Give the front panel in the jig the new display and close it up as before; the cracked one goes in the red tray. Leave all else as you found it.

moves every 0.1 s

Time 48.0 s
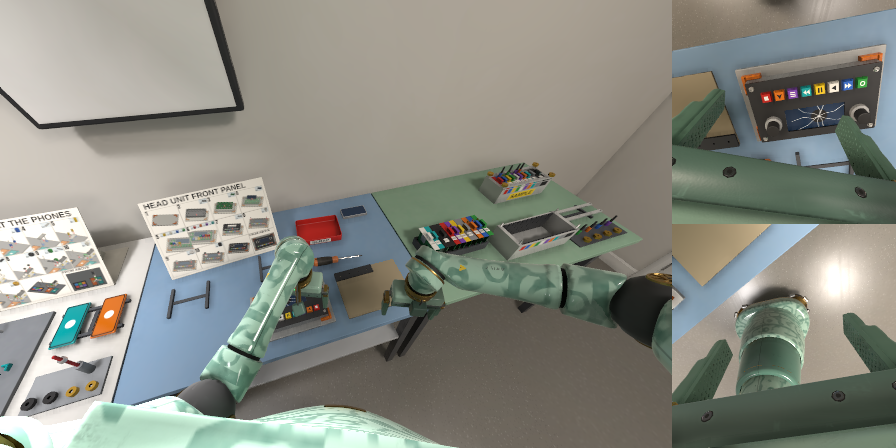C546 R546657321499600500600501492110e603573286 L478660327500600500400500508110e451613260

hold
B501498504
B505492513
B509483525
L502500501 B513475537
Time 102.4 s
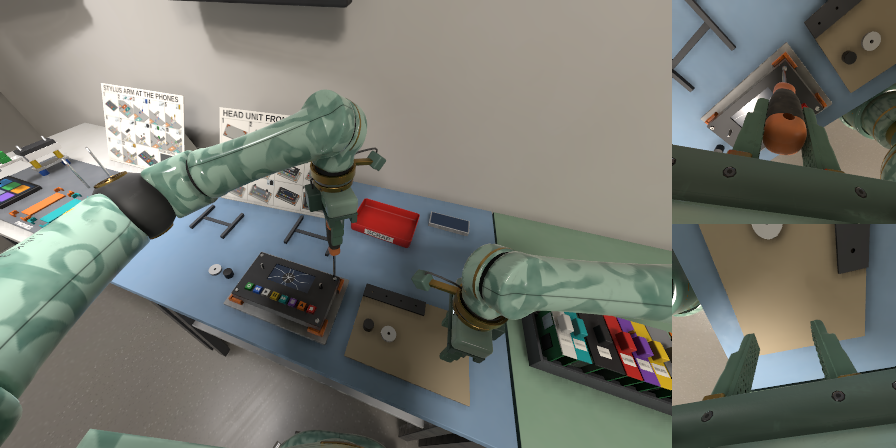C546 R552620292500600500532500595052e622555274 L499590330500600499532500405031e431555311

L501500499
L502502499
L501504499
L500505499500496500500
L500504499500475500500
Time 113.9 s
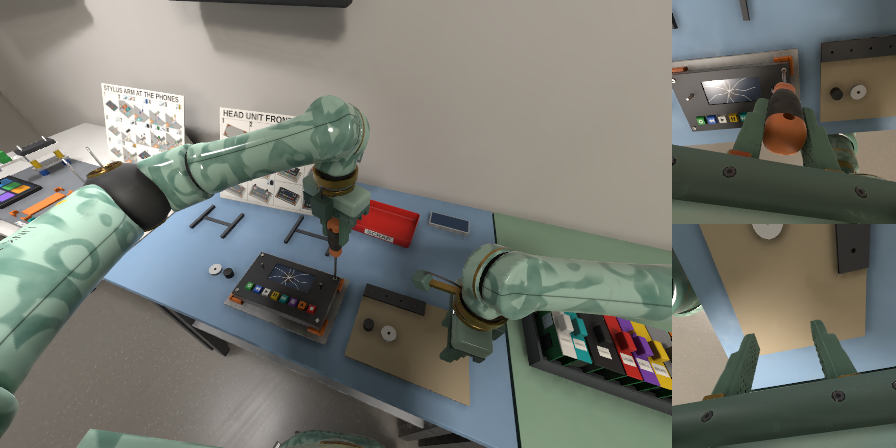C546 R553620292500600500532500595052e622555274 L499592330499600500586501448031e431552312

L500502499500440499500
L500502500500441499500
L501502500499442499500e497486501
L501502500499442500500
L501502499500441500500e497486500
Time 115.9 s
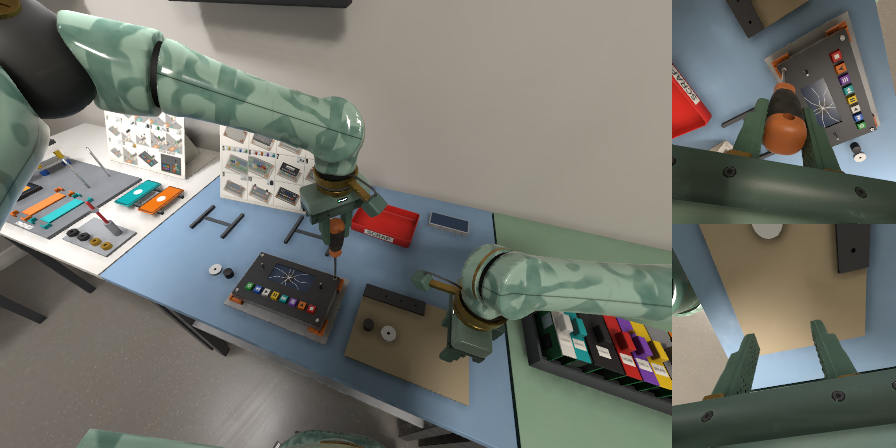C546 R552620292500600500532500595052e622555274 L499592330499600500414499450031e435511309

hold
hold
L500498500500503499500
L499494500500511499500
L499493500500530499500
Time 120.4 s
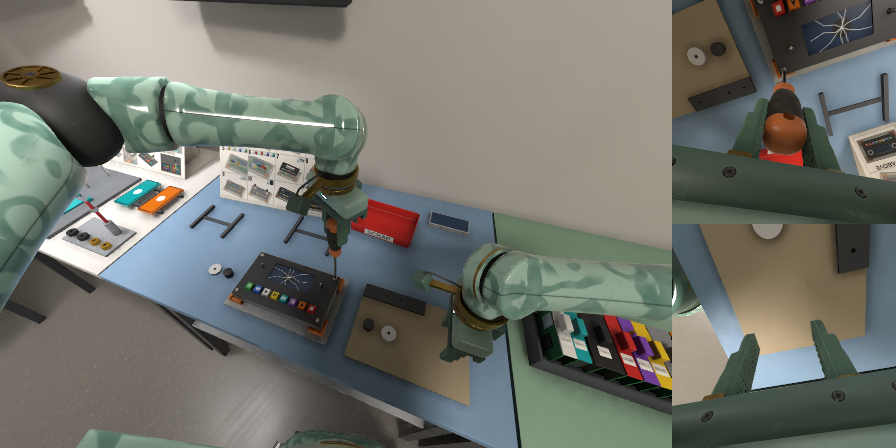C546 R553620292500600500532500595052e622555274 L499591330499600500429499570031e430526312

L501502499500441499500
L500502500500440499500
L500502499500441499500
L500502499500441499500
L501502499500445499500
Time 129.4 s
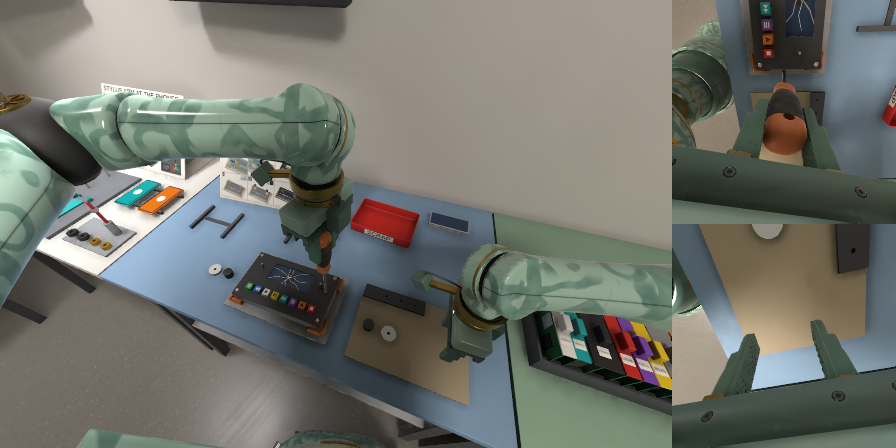C546 R552620292500600500532500595052e622555274 L494584314501600500564500577031e421532311

L496500489500555500500
L496500489500554500500
L496500489501555500500
L496500490501555500500e501522499
L496500491500555501500e502523499
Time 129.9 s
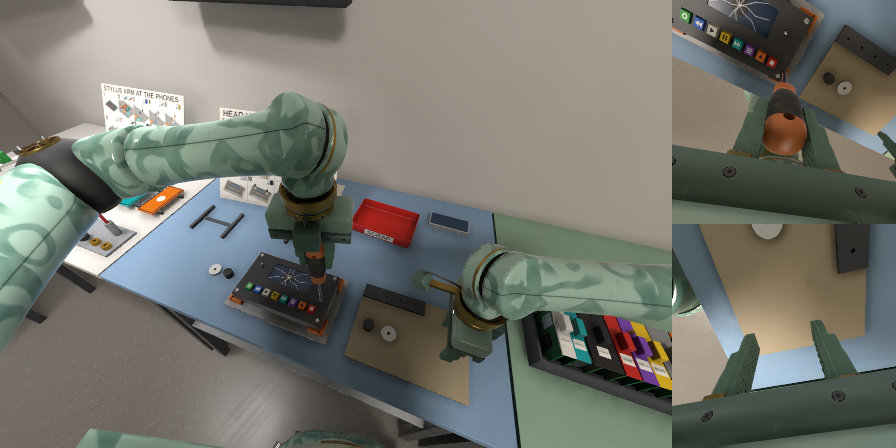C546 R552620292500600500532500595052e622555274 L492585309500600500598500483031e420543311

L496500491500555501500e503521499
L497500491500555500500
L497500492500555500500e500510499
L497501493500555500500e498503499
L497506494500554500500e497506499
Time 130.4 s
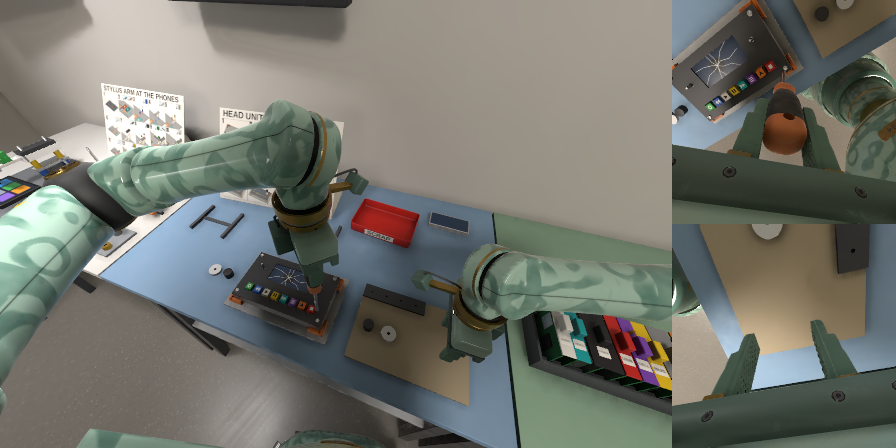C546 R552620292500600500532500595052e622555274 L490585305500600500533500405031e421551310

L498512495500554500500e497511498
L499513497500555500500e498513497
L499510499500551500500e500514497
L500506499500531500500e501511498
L500502499500511500500
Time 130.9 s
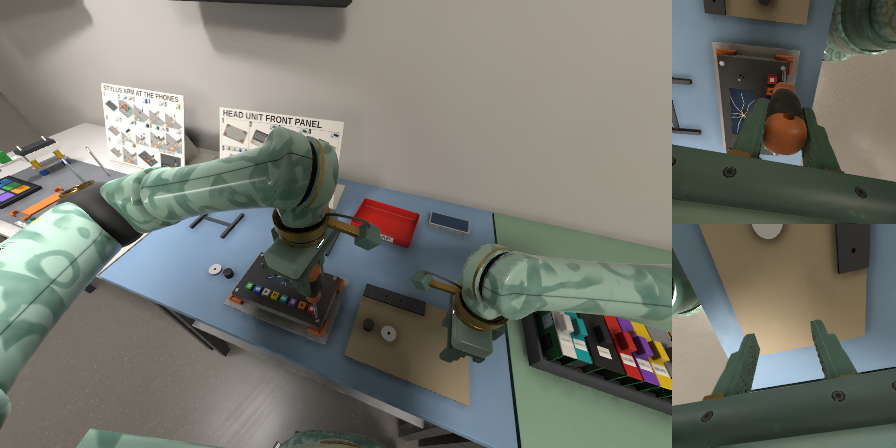C546 R552620292500600500532500595052e622555274 L490590304500600500455500411031e421557309

L500499500
hold
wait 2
L501501500
L501503500
L501504500
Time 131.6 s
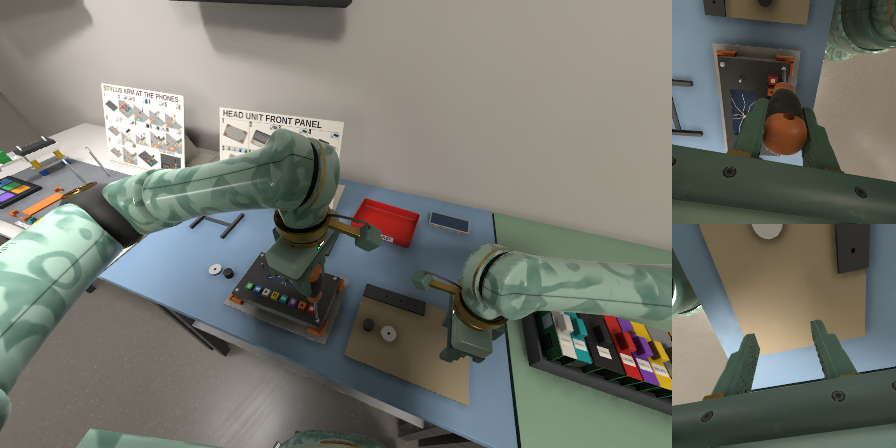C546 R552620292500600500532500595052e622555274 L490591304500600500454500411031e421558309

L500505499500497500500
L500504499500476500500
L500503499500453500500
L500503499500443500500
L500503499499442500500e496484502
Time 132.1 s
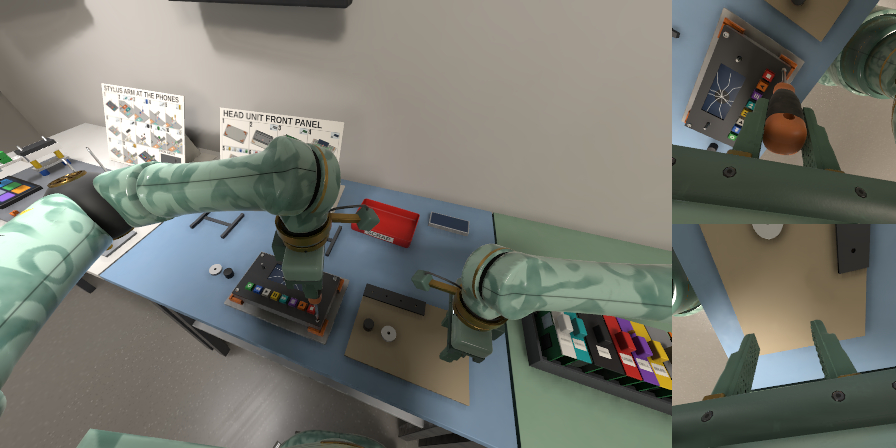C546 R553620292500600500532500595052e622555274 L490593304500600501511501401031e419552310

L500503500499441500500
L500503499499440500500
L501503499499441500500
L501503499499441500500e499483501
L501503499499441500500
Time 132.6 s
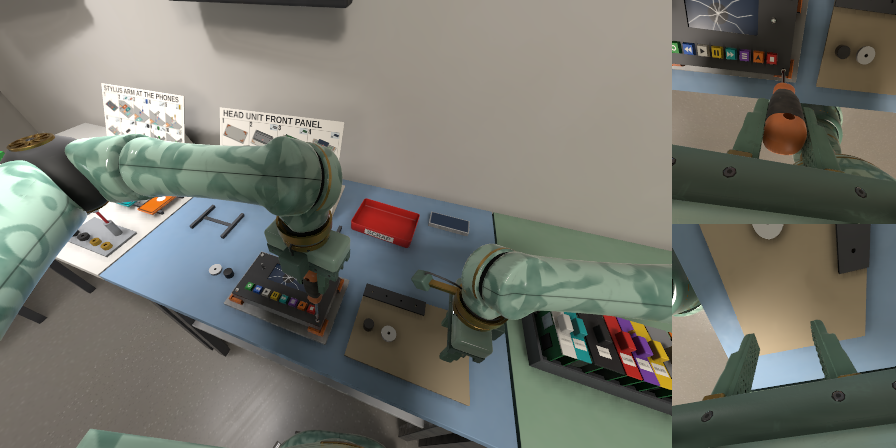C546 R552620292500600500532500595052e622555274 L490592304500600501594501467031e418541310

L501503499499442499500
L501503499499441499500
L501503499499441499500
L501503499499442499500e500486499
L501503499499441499500
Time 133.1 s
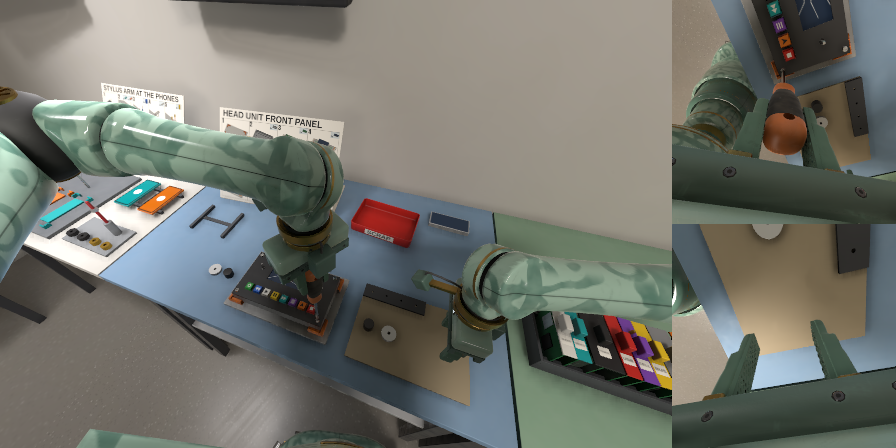C546 R552620292500600500532500595052e622555274 L490592304499600501571500570031e419529310

L501503499499441499500
L501503499499441498500
L501503499500442499500
L501503499500441499500
L501503499499441499500
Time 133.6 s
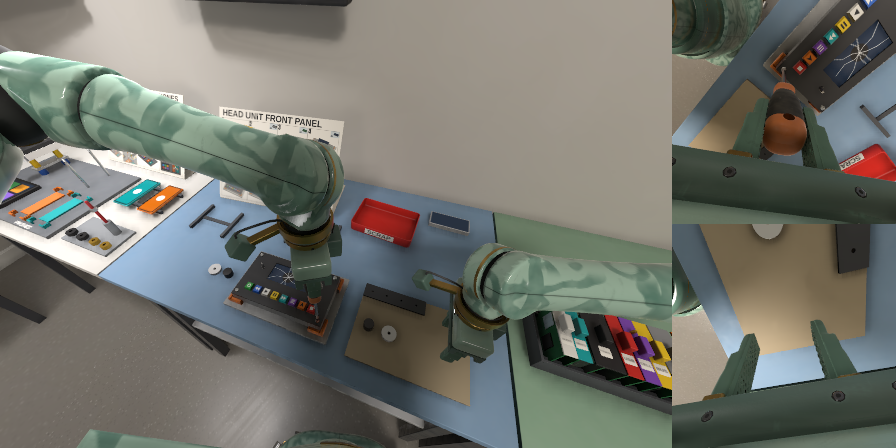C546 R552619292500600500532500595052e622554274 L490592304499600501468499595031e421517308

L500503499499441499500
L500503499500440499500e504485496
L500502499500441499500
L500503499499442499500
L501503499499445499500
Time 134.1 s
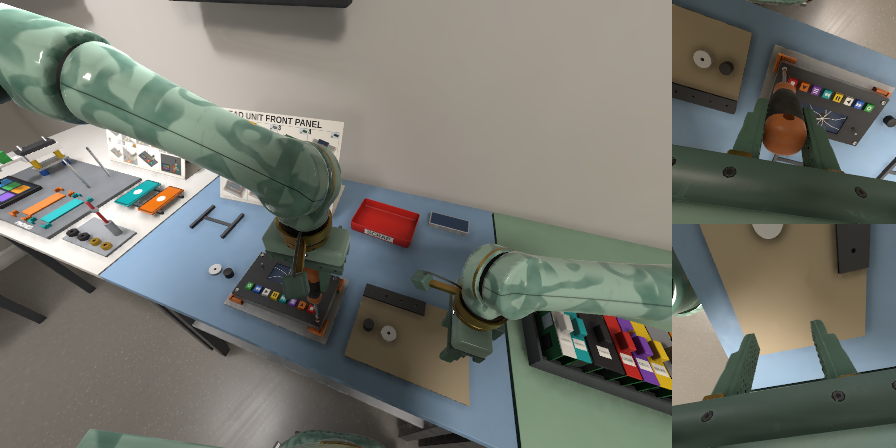C546 R553620292500600500532500595052e622555274 L490592305500600501401499512031e425507305

L501503499499466499500
L500503499499488499500
hold
hold
L500498499500504499500
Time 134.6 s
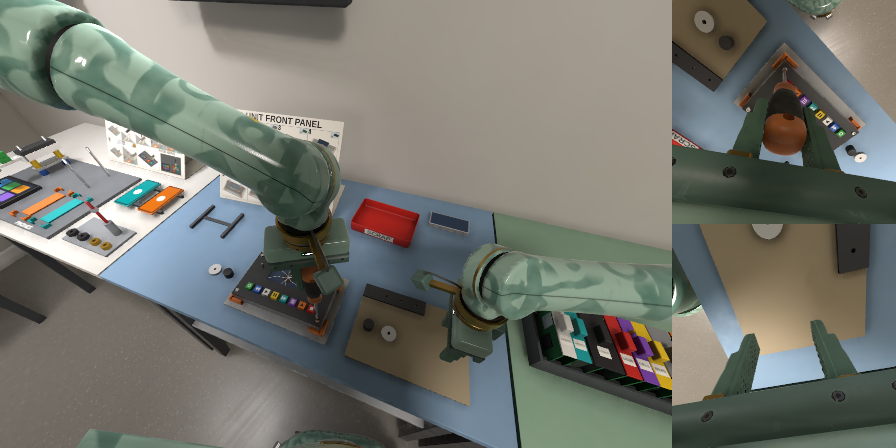C546 R552620292500600500532500595052e622555274 L490592305500600501402500482031e426503304

L499494500500511500500
L500494500499530500500
L500497500500548500500
L500499500500556500500
L500500500500557500500
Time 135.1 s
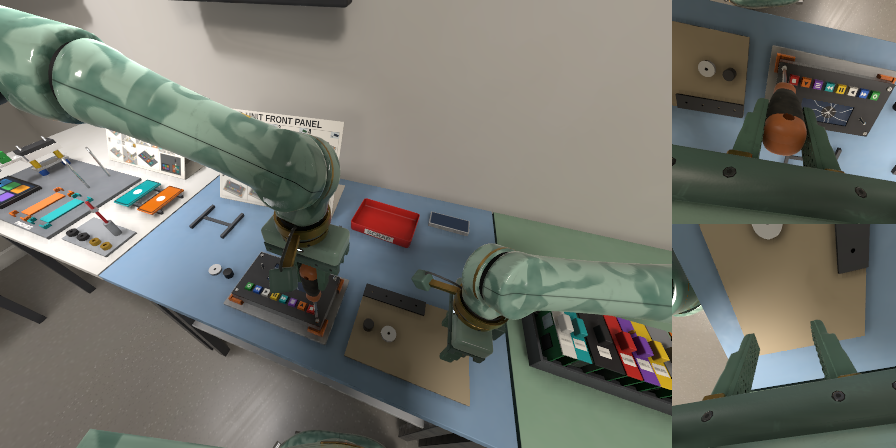C546 R552620292500600500532500595052e622555274 L490590304500600500411500546031e422510305

L500500500500557500500
L500500499501557500500
L500500499501557499500
L500500499500557500500
L499500500500558500500
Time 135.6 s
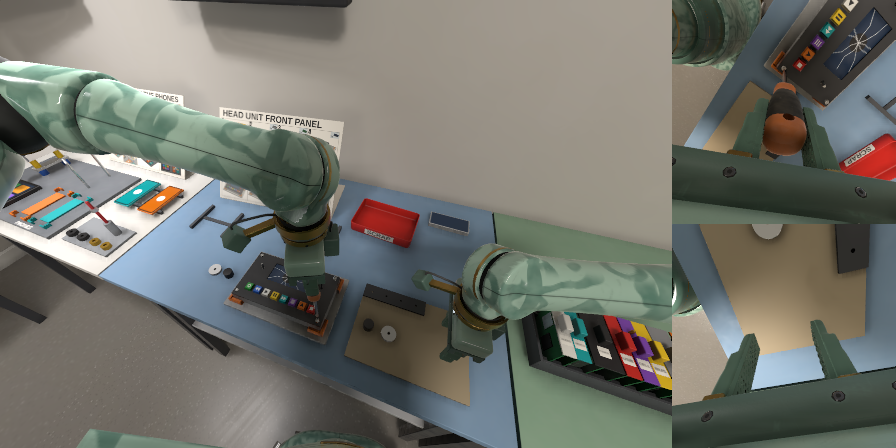C546 R552620292500600500532500595052e622555274 L490591304500600500501500600031e419521308

L500499500501557500500
L500499499501558500500
L500500498500557500500e498524503
L499500499500557500500
L499500500501557500500
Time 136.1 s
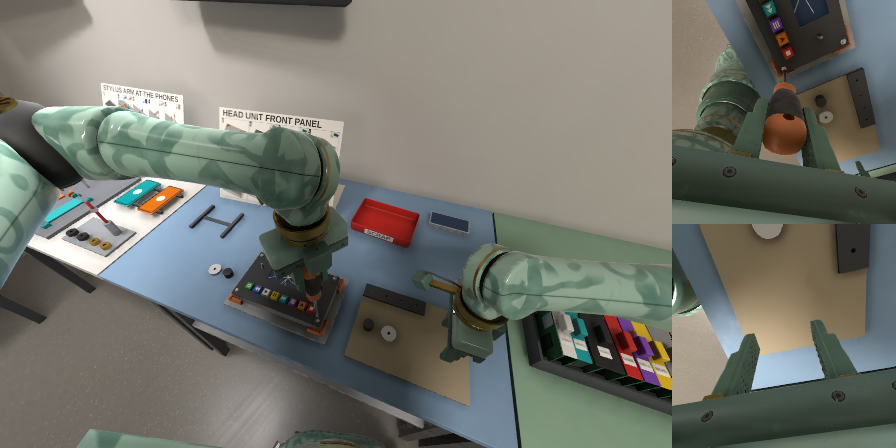C546 R552620292500600500532500595052e622555274 L490590304500600500589500545031e417533310

L500500499501558500500
L500500499500557500500
L499500499500558500500
L499500500500558500500e502524499
L500500500500557500500
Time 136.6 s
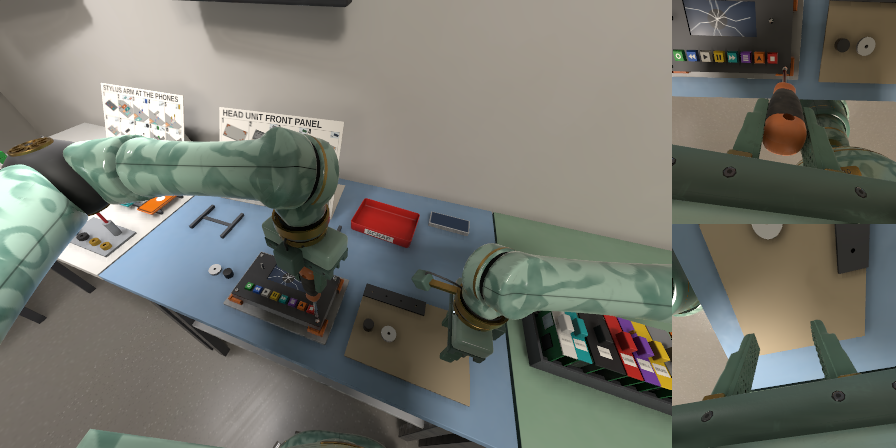C546 R552620292500600500532500595052e622555274 L490590304500600500580500440031e418545310

L500500499500557500500
L500500499501557500500
L500500500501553499500
L499499500500533500500e502515498
L499499499500512500500
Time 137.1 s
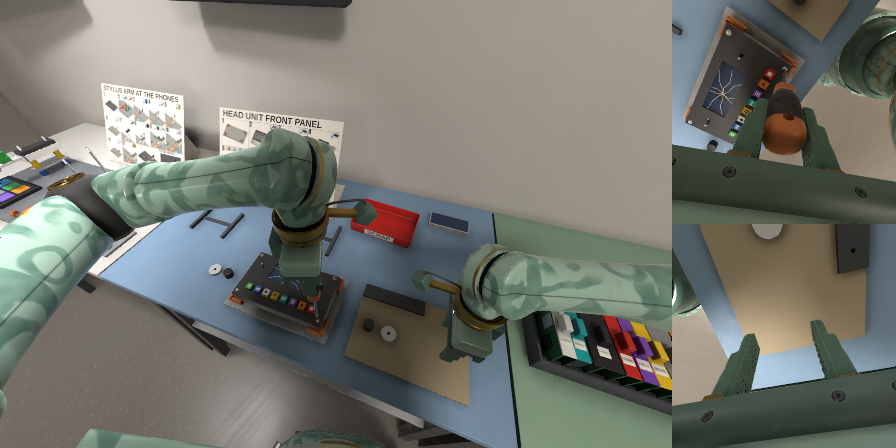C546 R552620292500600500532500595052e622555274 L490591304500600500499500400031e420555309

hold
hold
L501501499
L501502499
L501504499
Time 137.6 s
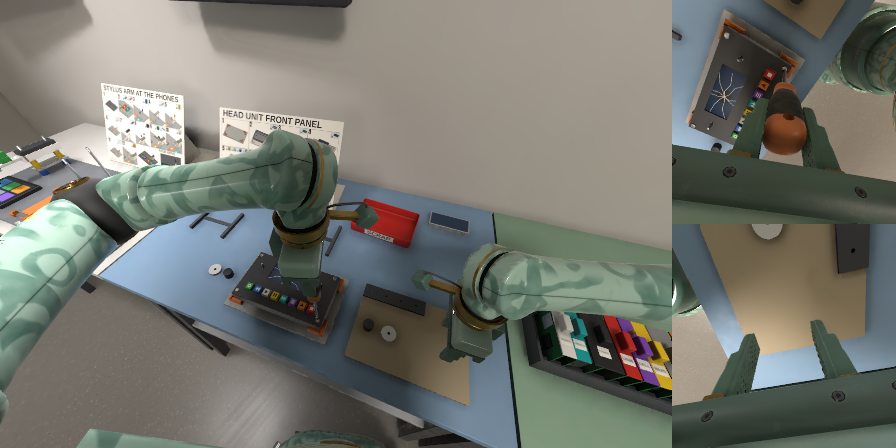C546 R552620292500600500532500595052e622555274 L490591304500600500497500400031e420556309

L500505500500496500500
L500504500500475500500
L500502499499453500500
L501503499499443500500
L501503499499441500500e497483502
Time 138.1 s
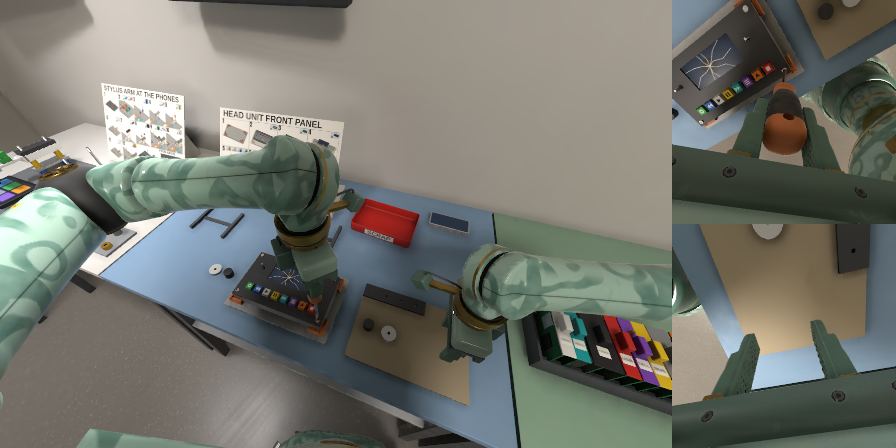C546 R553620292500600500532500595052e622555274 L490592304500600500553500415031e419550310

L500503499499441500500
L500503499499441499500
L501503499499441500500
L501503499499440500500e500483500
L501502500499440500500
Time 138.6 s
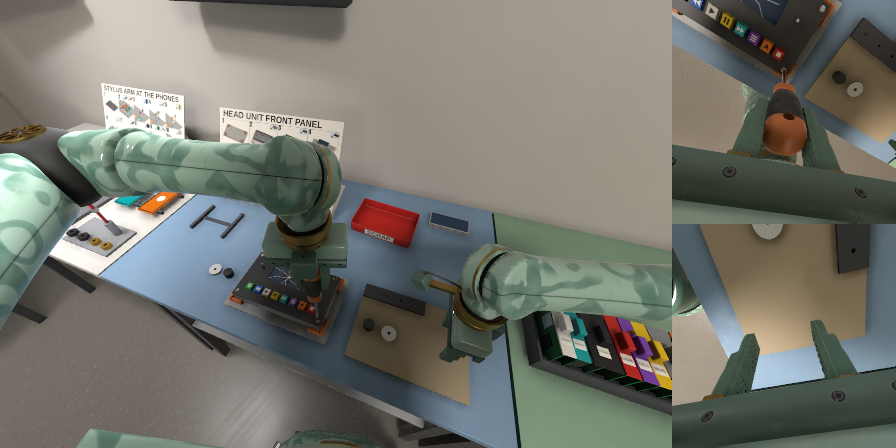C546 R552620292500600500532500595052e622555274 L490592304500600500599500511031e418539310

L501502500500441499500
L501502499500441499500
L501502499500442499500
L501502500499441499500
L501502500499440499500e502485498
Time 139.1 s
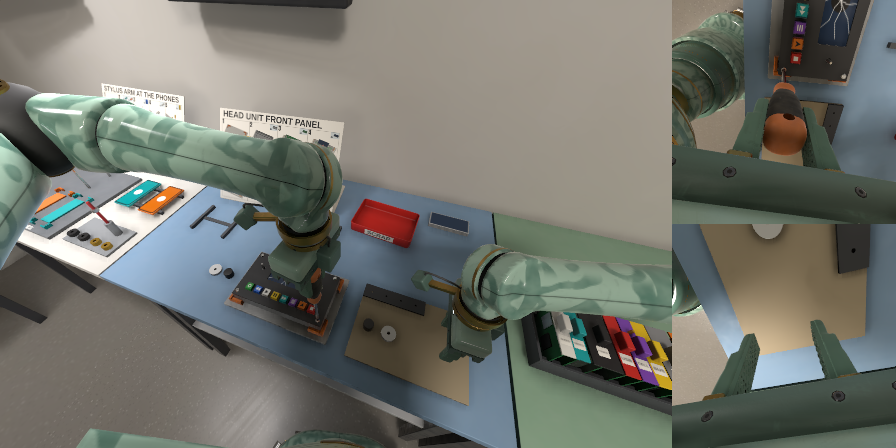C546 R552621292500600500532500595052e622555274 L490593304499600500533500594031e419527310

L501502499500441499500
L500502499500441499500
L500502500500441499500
L500502500499441499500
L501502499499441499500
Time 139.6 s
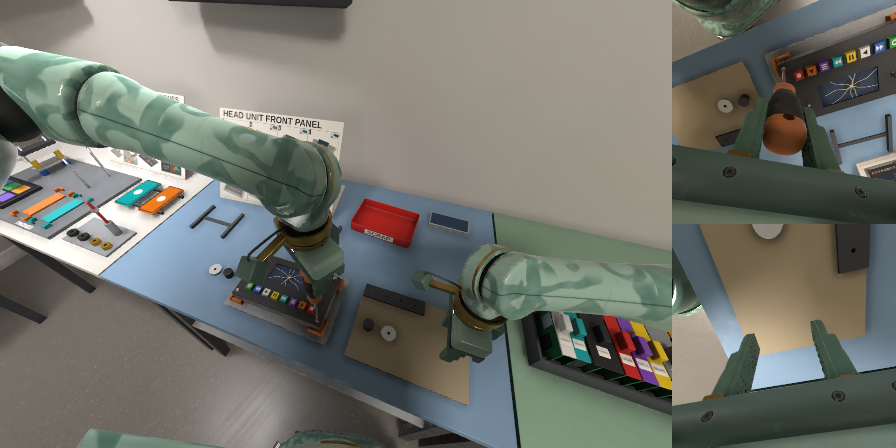C546 R552620292500600500532500595052e622555274 L490592305500600500430499571031e421516308

L501503499500441500500
L501502499500440500500
L500502499499445499500
L500502499499466499500
L500502499500487499500
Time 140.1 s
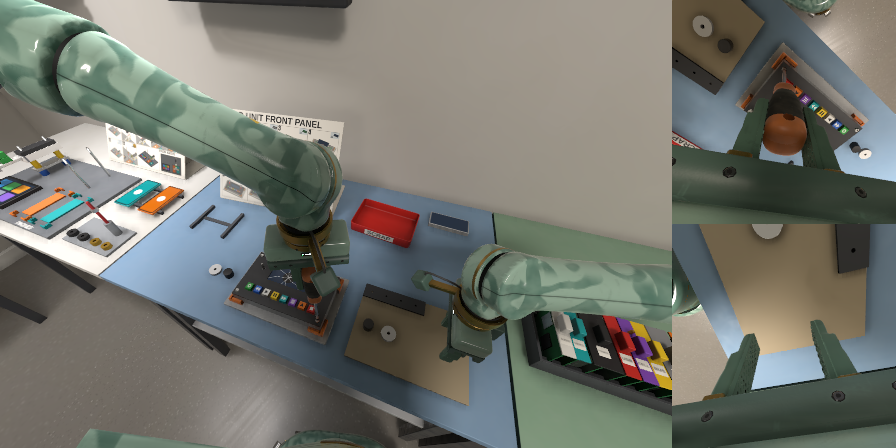C546 R552620292500600500532500595052e622555274 L490592305499600500401499484031e426505304

hold
hold
L499498500499504499500
L498494500499511499500
L499494500500530499500e490512503
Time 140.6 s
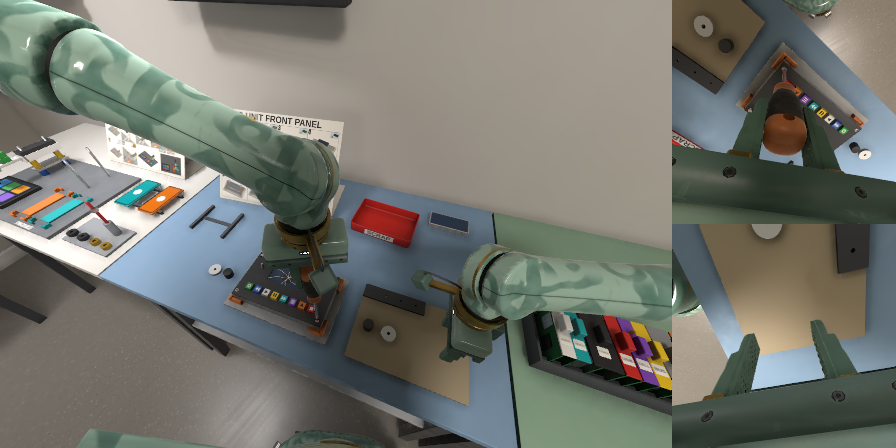C546 R552620292500600500532500595052e622555274 L490591304500600500401500489031e424505304

L500497500500548500500e491521507
L500500500500556500500
L500500500501557500500
L500500499501557500500
L500499499500557500500
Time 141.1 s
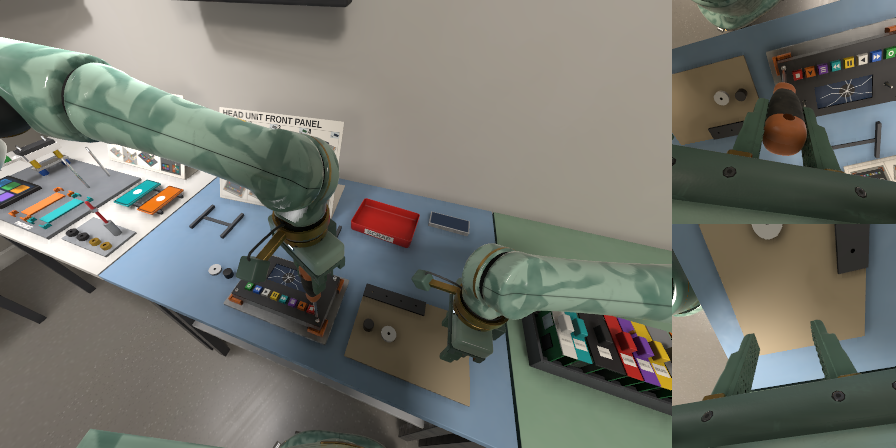C546 R552620292500600500532500595052e622555274 L490590304500600500439500579031e420517307

L500499500500557500500
L500500500501558500500
L500500499501557500500
L500500498500558500500
L500500499500557500500e497525503
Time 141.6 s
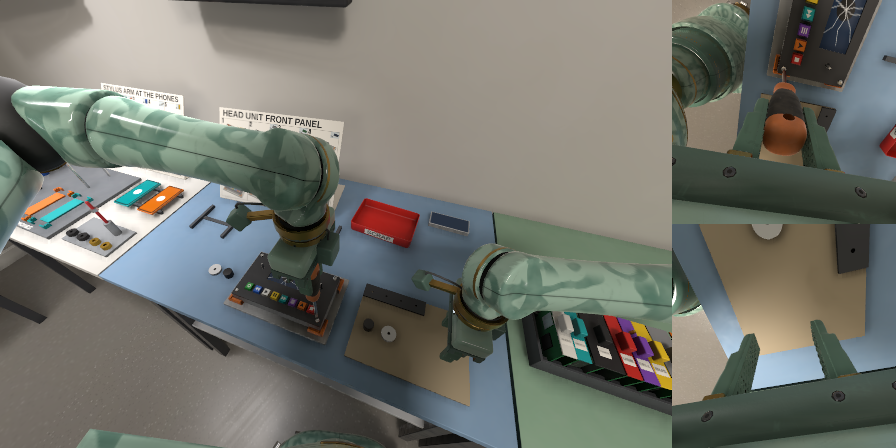C546 R552620292500600500532500595052e622555274 L490590304500600500543500590031e418527309

L500500500501557500500
L500500500501558500500
L500500499500558500500
L500500498500557500500
L500500499501557500500
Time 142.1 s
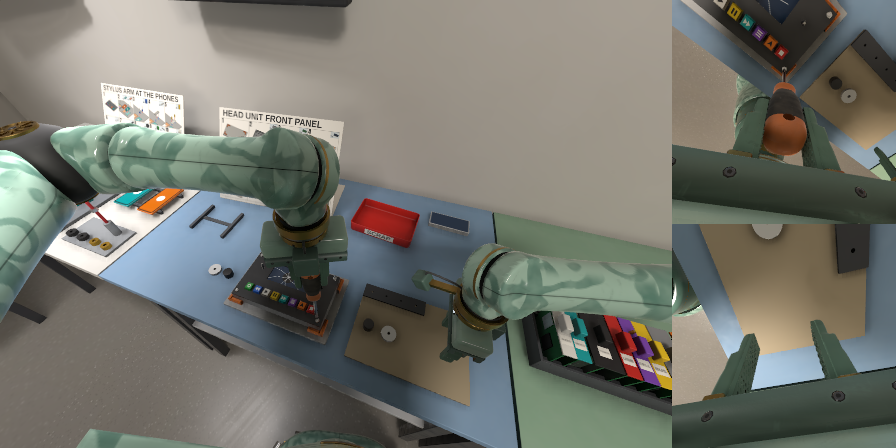C546 R552620292500600500532500595052e622555274 L490590304500600500600500502031e417539310

L500499500501557500500e502524499
L499499499500558500500
L499500499500558500500
L500501499500557500500
L500500499500557500500
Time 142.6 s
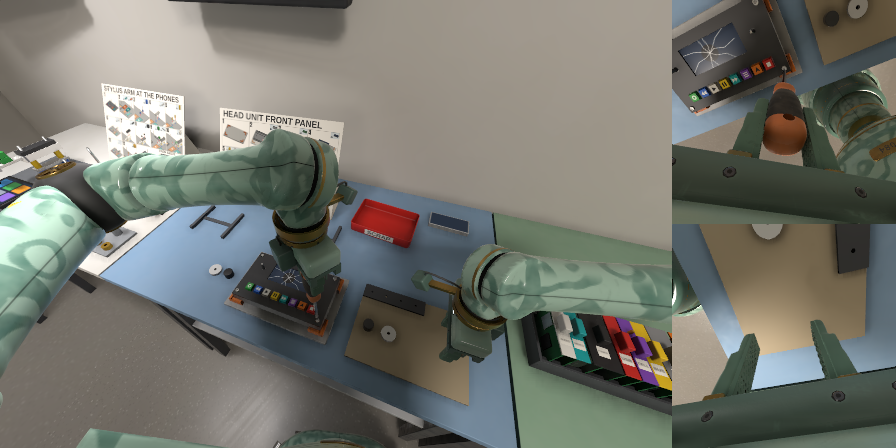C546 R552621292500600500532500595052e622555274 L490591304500600500547500412031e419552309

L499500500500554500500e505522497
L500503500500533500500
L500507500500507500500
L500505499500476500500
L500503499500453500500
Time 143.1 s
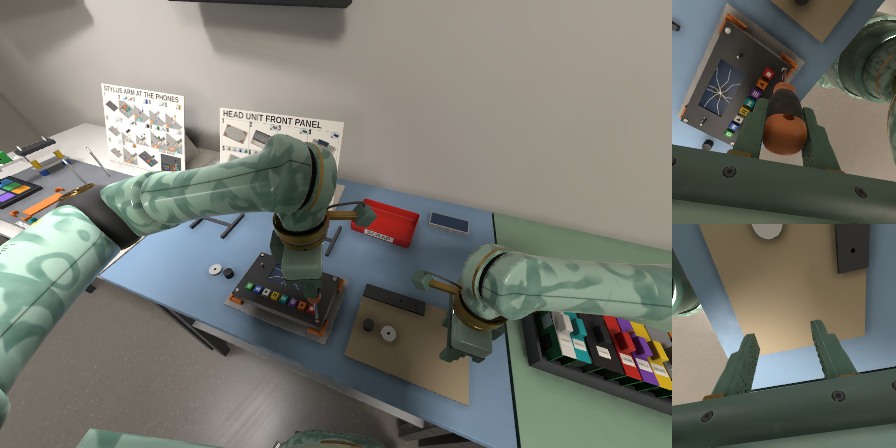C546 R552620292500600500532500595052e622555274 L490592304500600500514500401031e420557308

L500503499499443501500e496483503
L500503499499440500500
L500503499499441500500
L500502499499441500500
L501502499499440501500
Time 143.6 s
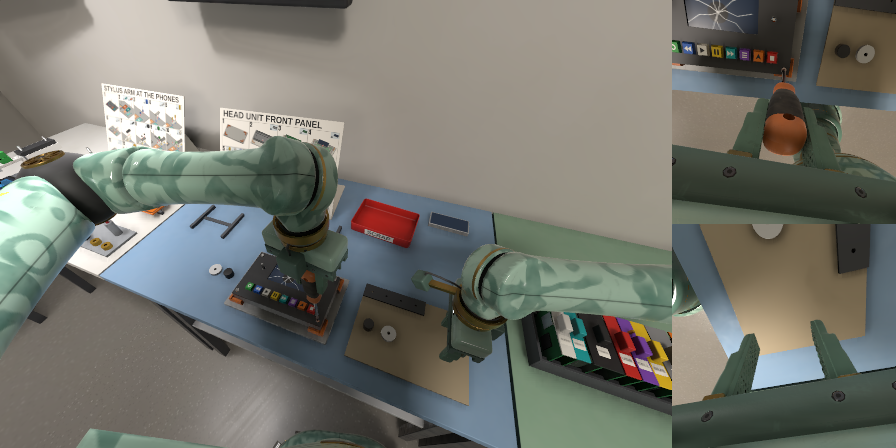C546 R553620292500600500532500595052e622555274 L490592304501600500594499467031e418546310

L501503500499441501500e500482502
L500502499499440500500
L500502499499440500500
L500502499499440500500
L500502499499441500500e501484499
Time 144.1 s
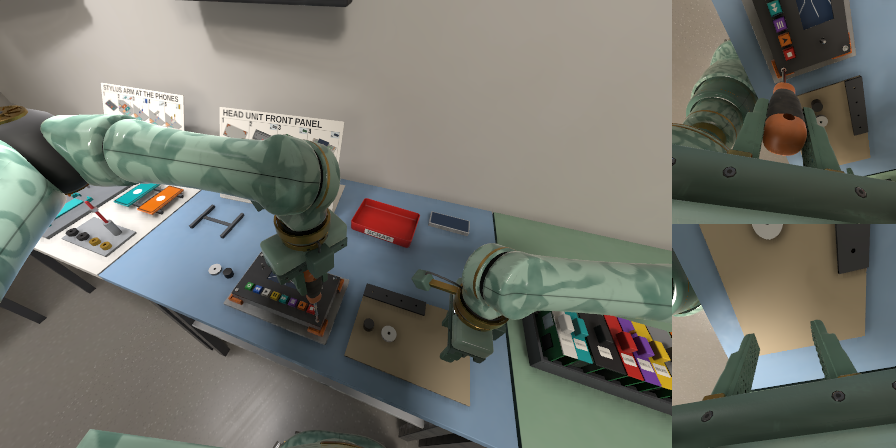C546 R553620292500600500532500595052e622555274 L490592304500600500571500570031e418533310

L501502499499440500500
L500502500499440500500
L500502500499440500500
L500503499499441500500
L500503499500441500500
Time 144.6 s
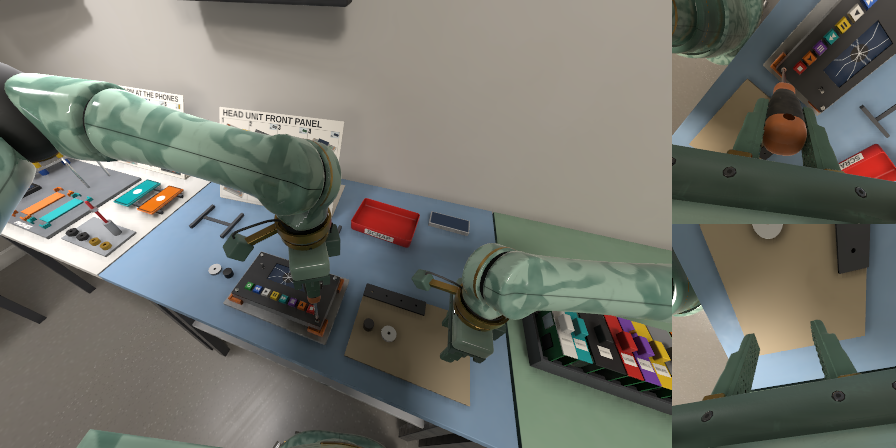C546 R552620292500600500532500595052e622555274 L490592304500600500468499595031e419522309

L500502499500440500500
L500502499499441499500e503483496
L500502499499441499500
L500502499499440499500
L500502499499445500500
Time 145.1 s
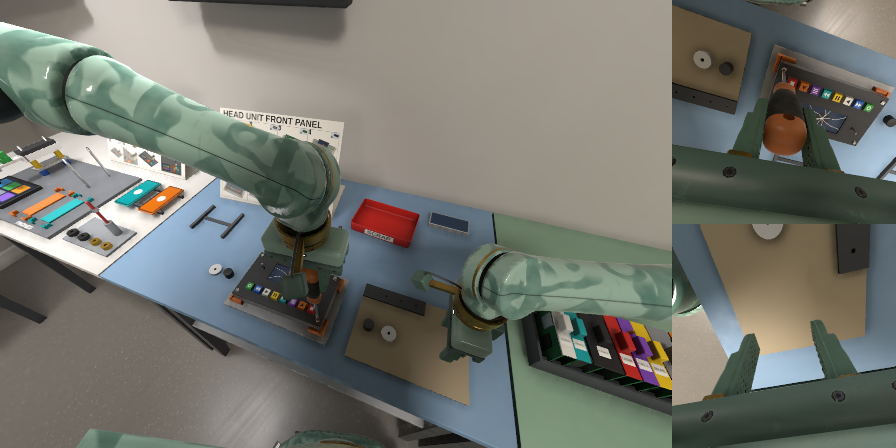C546 R553620292500600500532500595052e622555274 L490592304500600501401500513031e423511306

L500503499499465500500
hold
hold
hold
L500498500499503500500
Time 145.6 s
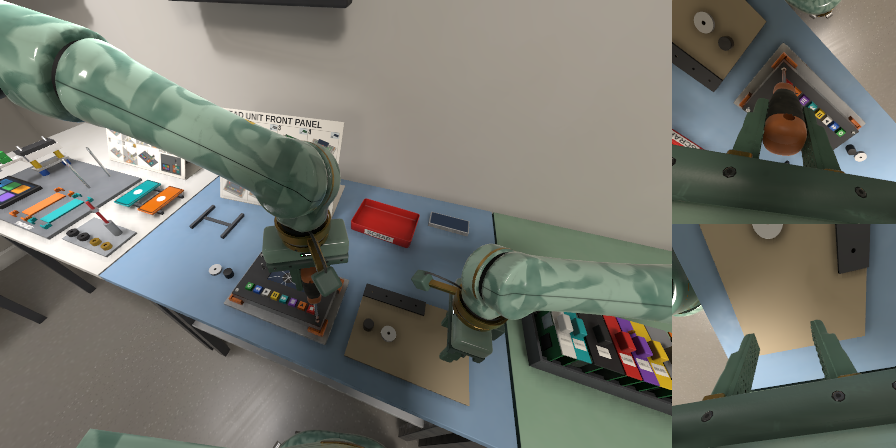C546 R552620292500600500532500595052e622555274 L490592304500600501402500482031e424507305

L499494500499510500500
L499494500500529500500
L500497500500548500500
L500499500500556500500
L500500500500557499500e491524506
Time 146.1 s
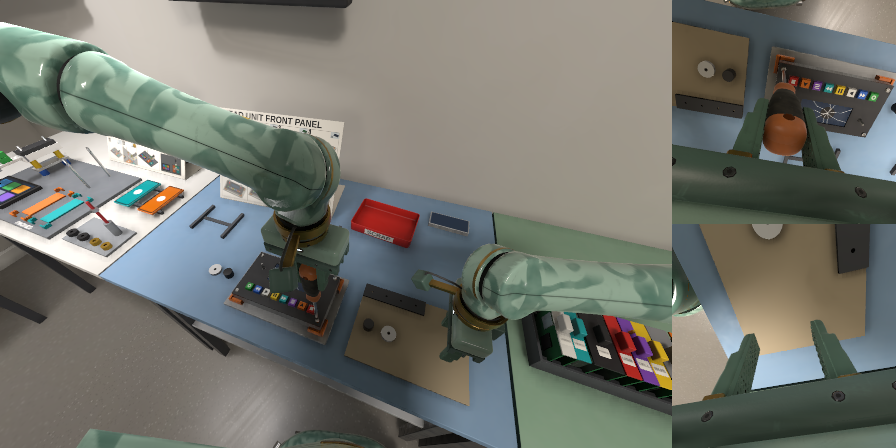C546 R552620292500600500532500595052e622555274 L490590304500600500411500545031e421513306

L500500499501557500500
L500500499501557500500
L501500500500558500500
L500500500500558500500e497524504
L500499499501557500500
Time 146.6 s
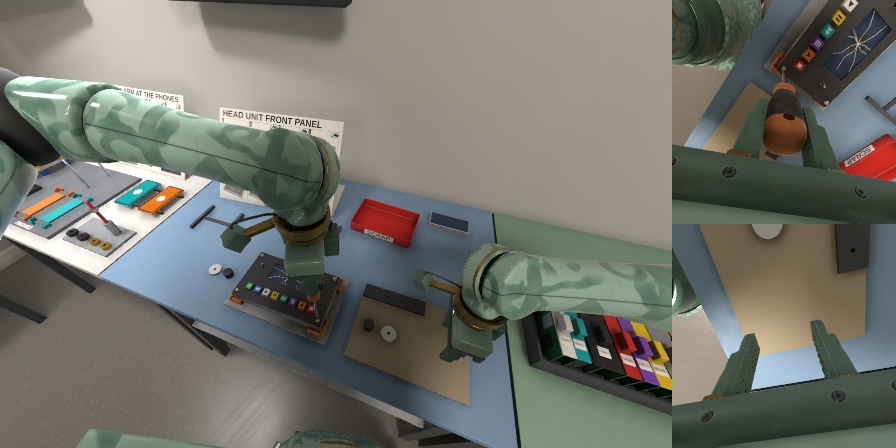C546 R552620292500600500532500595052e622555274 L490590304500600500500500600031e418525309

L500500499501557500500
L500500499500557500500
L500500499500557500500
L500500499501557500500e500523501
L500500499501558500500
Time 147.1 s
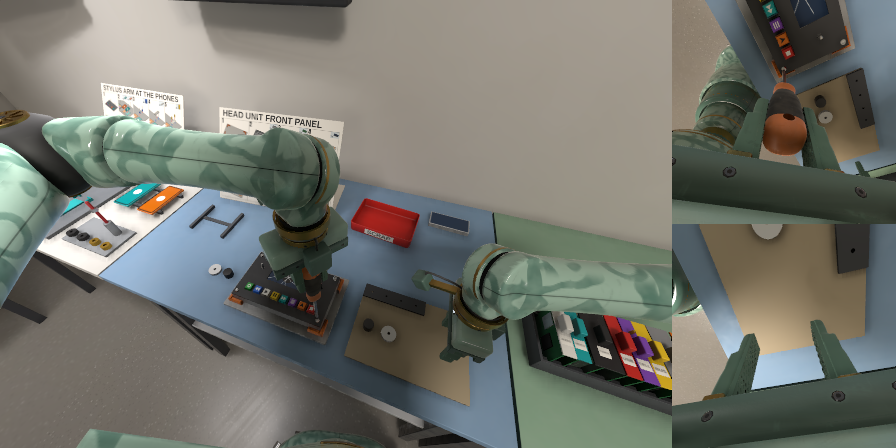C546 R552620292500600500532500595052e622555274 L490590304500600500589500545031e417537310

L500500499500558500500
L500500499500557500500
L500499500500557500500e502523500
L499500499500558500500
L499500499500557500500
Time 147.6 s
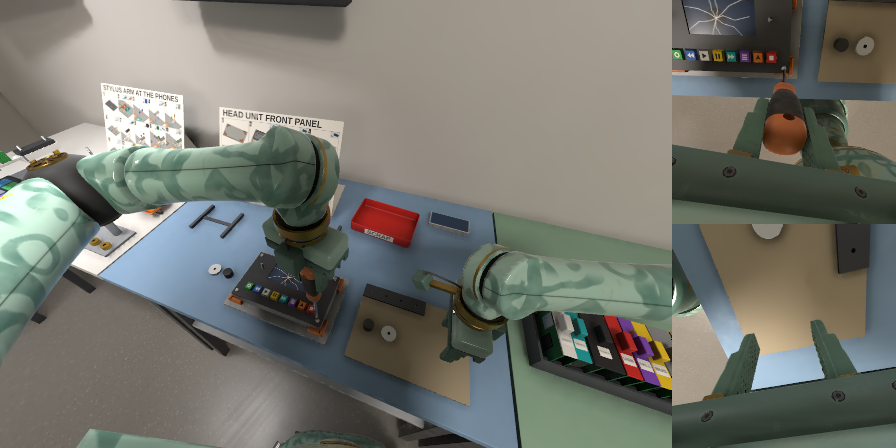C546 R552620292500600500532500595052e622555274 L490590304500600499580500440031e419549310

L500499500501557500500
L500500499500557500500
L500501499500553500500
L500504500500533500500
L500506500500507500500
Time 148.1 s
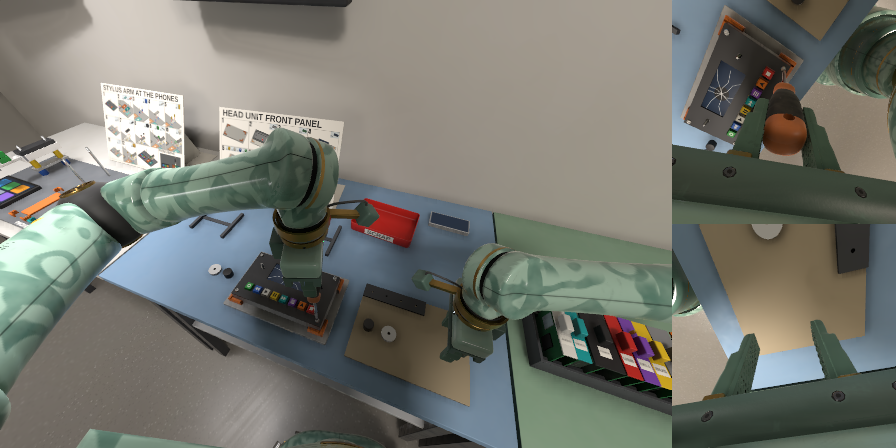C546 R552620292500600500532500595052e622555274 L490591304500600500499500400031e421558308

L500505499500477500500
L499503499500453500500
L500503499499442500500
L500503499499440500500
L500503499499441501500
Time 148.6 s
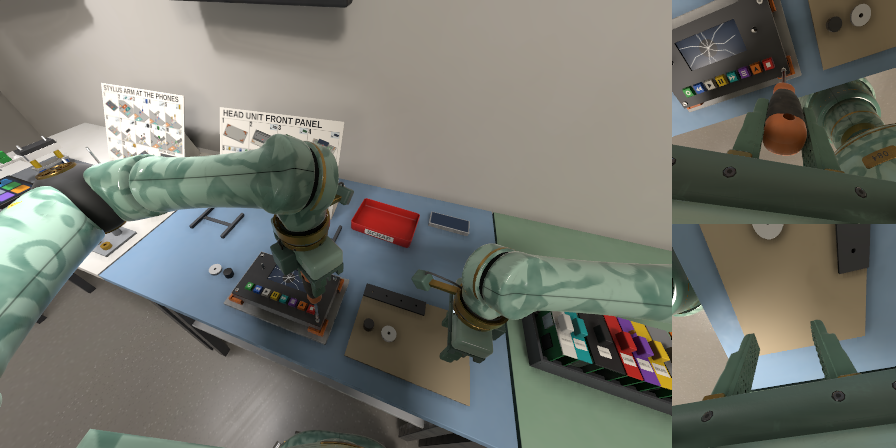C546 R552620292500600500532500595052e622555274 L490592304501600501571500430031e418549310

L500503499499441501500e498482501
L500503499499441500500
L500503499499440500500
L501503499499440500500
L501503499499441500500
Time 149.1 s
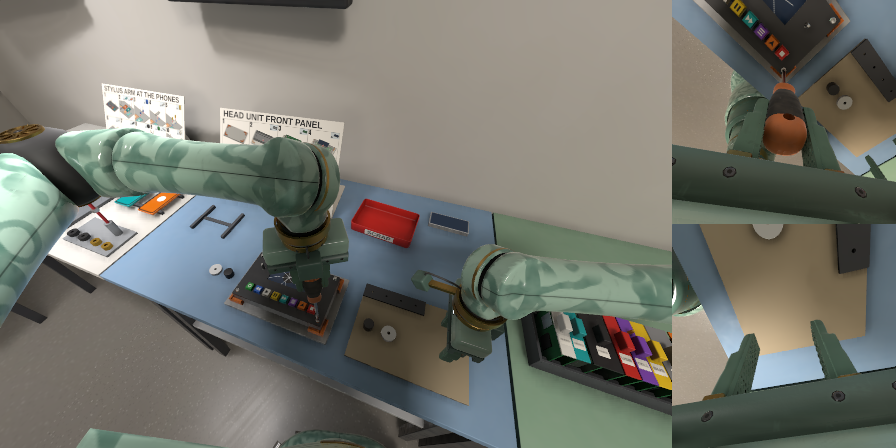C546 R553621292500600500532500595052e622555274 L490592304500600501594500533031e418538310

L501502499499440500500e500486500
L500502500499441499500
L500502500499440499500e500487499
L501502499499440499500
L501502499499441499500
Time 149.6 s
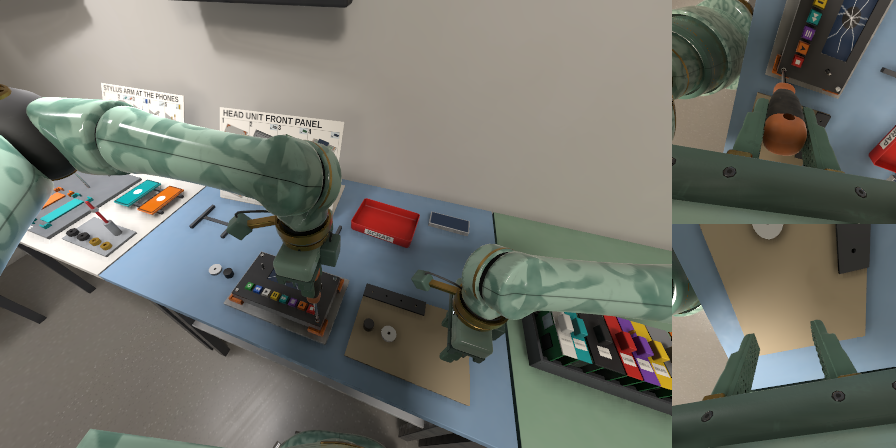C546 R553620292500600500532500595052e622555274 L490592304500600501511499599031e418528309

L501502499499441499500
L500502499499441499500
L500502500499440499500
L500502499499440499500e505483496
L501502499499441500500
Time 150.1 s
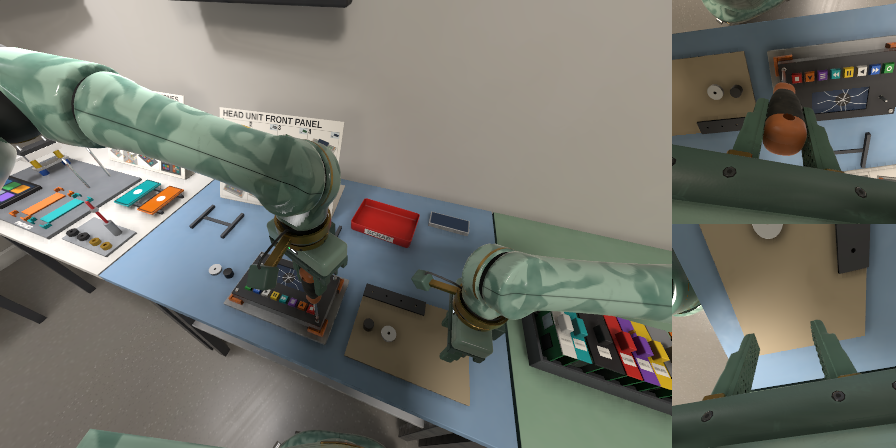C546 R552620292500600500532500595052e622555274 L490592304500600501416499554031e421516307

L501502499499441500500
L500502499499445499500
L500502499500465499500
hold
hold
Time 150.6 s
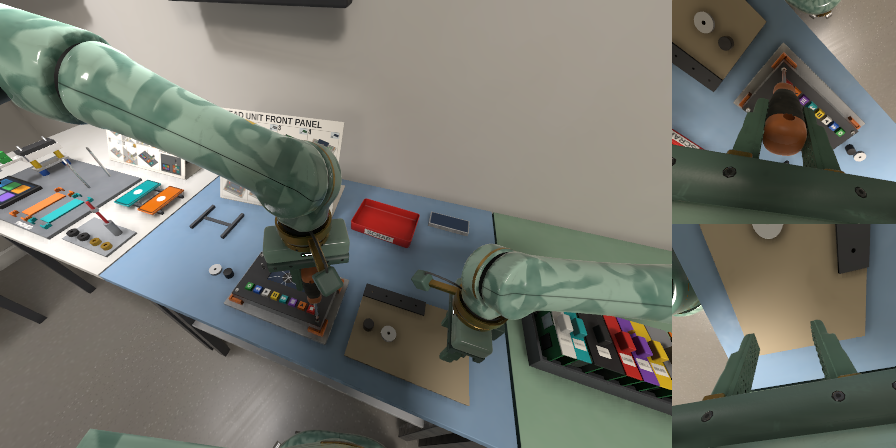C546 R552620292500600500532500595052e622555274 L490592304499600501402499482031e424508305

hold
L499498500499503499500
L499494500499510499500
L499494500500529500500
L500497500501548500500
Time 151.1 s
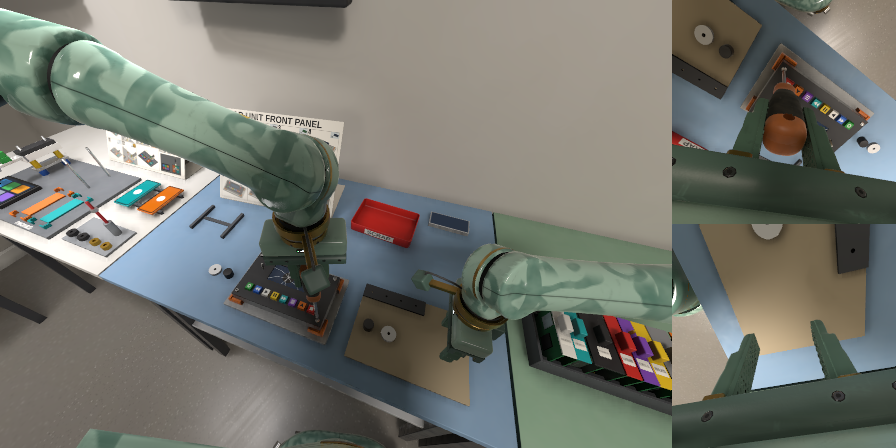C546 R552620292500600500532500595052e622555274 L490590304500600500400500504031e422510305

L501499500500556500500e494524507
L500500500500557500500
L500500500500558500500
L500500499501557500500
L500500499501557500500
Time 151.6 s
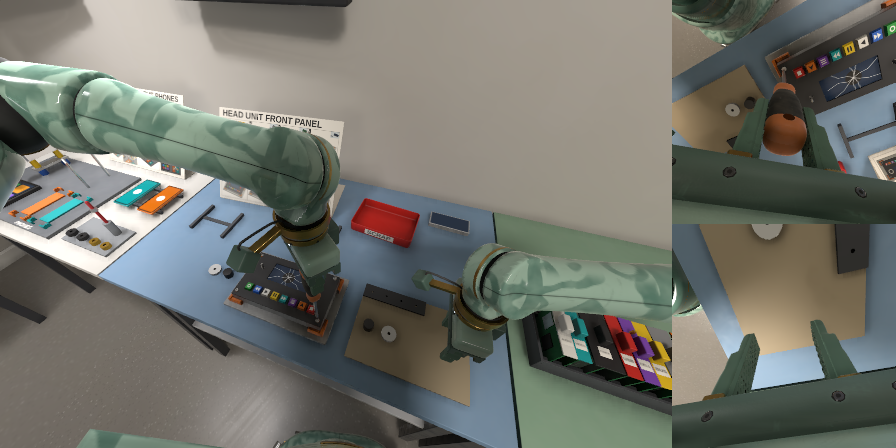C546 R552620292500600500532500595052e622555274 L490590304500600500457500590031e418522308

L500500499501558500500
L500500499500558500500e498523503
L500500499500557500500
L500500499501557500500
L500500499501558500500
